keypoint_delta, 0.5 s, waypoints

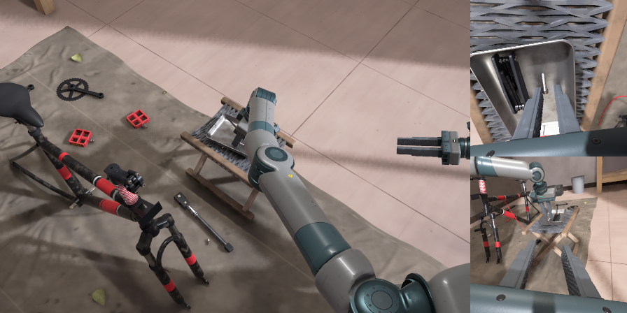R 534 1161 878, -94 26 23, 31 33 89, 45. L 18 1305 1006, -29 95 13, -51 -4 -86, 20. Camera 1596, 1 81 58, 100 -1 0

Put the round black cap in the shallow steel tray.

R500500500 L475304470491500485509501516
